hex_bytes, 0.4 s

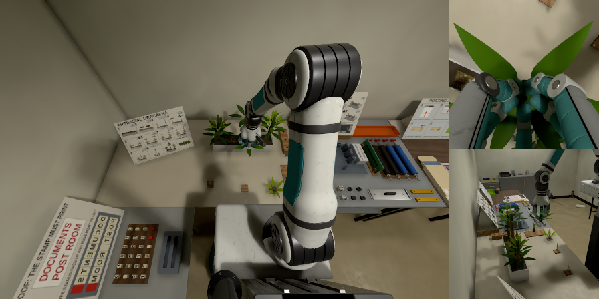R 127 750 515, 1 100 0, -91 0 41, 13, tips 0 -14 146, 13 -4 146, 9 12 145, -9 12 146, -13 -4 146. Base. Head 0 57. Camera 1048, 0 84 54, 100 0 0

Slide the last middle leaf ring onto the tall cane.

5009724807FB7EC924FFD800800800800800800800800800800800800800800800800800800800800
